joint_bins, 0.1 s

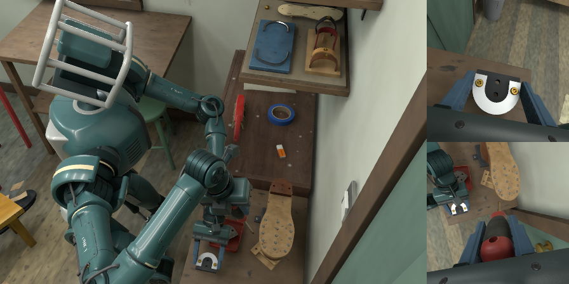R joints 124 67 -88 113 -74 96 -31, 415 -277 424, 34 13 -93, 93 -19 31, 32. L joints 72 -7 -106 76 -86 29 -26, 341 -256 66, -13 -70 -70, -98 19 0, 65. Torso joints 391. Base. Camera 367 -731 1186, -1 65 -76, 100 2 0

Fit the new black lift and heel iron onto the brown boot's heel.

128 128 128 128 128 128 128 0 134 135 133 134 133 134 126 129 128 128 128 128
